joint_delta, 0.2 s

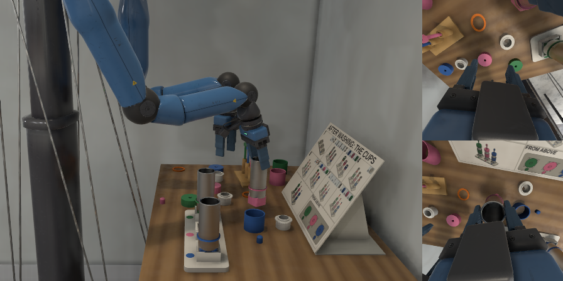R joints -39 19 79 -2 -82 6, 502 120 169, 25 16 -96, 54 -84 0, 51. L joints 0 -8 115 0 -107 -21, 380 215 171, 0 0 -100, -36 -93 -1, 65. Torso joints 818. Base. Camera 558 -1164 586, -16 95 -27, 98 17 3

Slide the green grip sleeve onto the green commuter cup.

R502473560494467521489 L527509507499500483512 B500500500
